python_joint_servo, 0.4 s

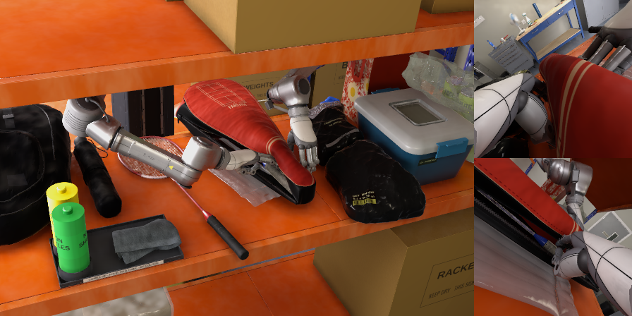R joints 56 64 -75 88 -28 29 87, 655 -170 26, 23 35 -91, 23 89 40, 34, tips 27 82 101, 25 130 126, 7 134 132, -13 129 126. L joints 79 36 -83 99 49 -57 72, 701 -33 46, -2 -6 -100, -93 38 -1, 82, tips 10 -1 134, 22 -99 135, 6 -99 135, -11 -93 132. Torso joints 689. Base. Camera 1612 -1269 1064, -57 61 -55, 70 71 5
right.servo_j([0.970, 1.119, -1.314, 1.544, -0.492, 0.510, 1.515])
right.gripper.move(0.034)
right.move_thumb(0.027, 0.082, 0.101)
right.move_index(0.025, 0.130, 0.126)
right.move_middle(0.007, 0.134, 0.132)
right.move_ring(-0.013, 0.129, 0.126)
left.servo_j([1.379, 0.628, -1.452, 1.722, 0.853, -1.002, 1.250])
left.gripper.move(0.082)
left.move_thumb(0.010, -0.001, 0.134)
left.move_index(0.022, -0.099, 0.135)
left.move_middle(0.006, -0.099, 0.135)
left.move_ring(-0.011, -0.093, 0.132)
torso.move(0.689)
base.move(0.000, 0.000, 0.000)

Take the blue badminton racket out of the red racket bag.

right.servo_j([0.993, 1.104, -1.336, 1.543, -0.508, 0.492, 1.534])
right.gripper.move(0.036)
right.move_thumb(0.027, 0.082, 0.098)
right.move_index(0.026, 0.130, 0.126)
right.move_middle(0.007, 0.135, 0.131)
right.move_ring(-0.014, 0.131, 0.125)
left.servo_j([1.383, 0.618, -1.456, 1.719, 0.859, -1.004, 1.245])
left.gripper.move(0.080)
left.move_thumb(0.010, -0.002, 0.134)
left.move_index(0.025, -0.098, 0.136)
